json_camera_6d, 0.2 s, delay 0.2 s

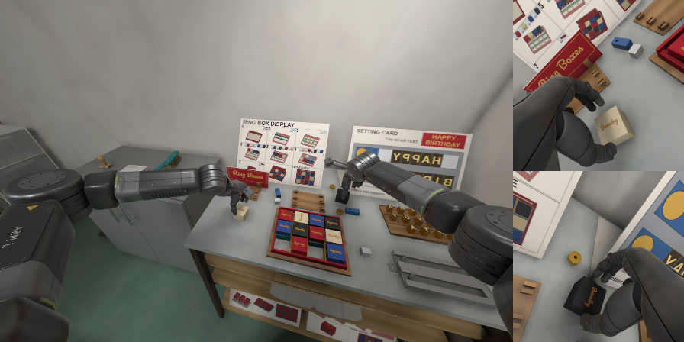R 372 83 722, 2 82 58, 48 -52 71, 56, tips 15 11 125, 24 82 126, 7 82 125, -9 40 66, -22 39 59. L -63 130 648, 2 82 58, -39 54 -75, 56, tips 15 -11 124, 24 -82 126, 7 -82 125, -10 -40 66, -21 -40 59. Base. Head 15 31. Camera 543, -2 -82 -58
{"right": {"position": [0.372, 0.083, 0.722], "rotation": [-0.879, -0.261, 0.399, 0.476, -0.516, 0.712], "gripper": 0.056, "thumb": [0.015, 0.011, 0.125], "index": [0.024, 0.082, 0.126], "middle": [0.007, 0.082, 0.125], "ring": [-0.009, 0.040, 0.066], "little": [-0.022, 0.039, 0.059]}, "left": {"position": [-0.063, 0.130, 0.648], "rotation": [0.921, 0.211, -0.328, -0.389, 0.539, -0.747], "gripper": 0.056, "thumb": [0.015, -0.011, 0.124], "index": [0.024, -0.082, 0.126], "middle": [0.007, -0.082, 0.125], "ring": [-0.010, -0.040, 0.066], "little": [-0.021, -0.040, 0.059]}, "base": [0.000, 0.000, 0.000], "head": [0.259, 0.544]}

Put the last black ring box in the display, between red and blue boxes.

{"right": {"position": [0.372, 0.091, 0.728], "rotation": [-0.879, -0.262, 0.398, 0.476, -0.517, 0.711], "gripper": 0.056, "thumb": [0.015, 0.011, 0.125], "index": [0.024, 0.082, 0.126], "middle": [0.007, 0.082, 0.126], "ring": [-0.009, 0.040, 0.065], "little": [-0.021, 0.039, 0.060]}, "left": {"position": [-0.063, 0.130, 0.648], "rotation": [0.921, 0.211, -0.328, -0.389, 0.539, -0.747], "gripper": 0.056, "thumb": [0.015, -0.011, 0.124], "index": [0.024, -0.083, 0.126], "middle": [0.007, -0.082, 0.125], "ring": [-0.010, -0.040, 0.065], "little": [-0.021, -0.040, 0.059]}, "base": [0.000, 0.000, 0.000], "head": [0.258, 0.544]}
